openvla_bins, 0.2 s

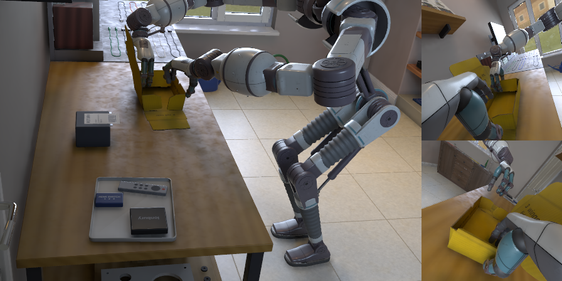R -265 -249 2138, -7 91 40, 22 40 -89, 43, tips 21 26 153, 30 90 155, 6 90 155. L -113 -203 1918, -22 59 78, 69 66 -31, 70, tips 21 -13 153, 30 -104 155, 6 -102 155. Base. Camera 1633, 9 -87 -48

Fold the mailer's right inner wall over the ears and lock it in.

128 128 128 128 128 128 88 129 129 128 128 128 128 128 128 128 128 127 133 105 135 146 134 128 126 128 128 131 128 128 130 128 128 128 128
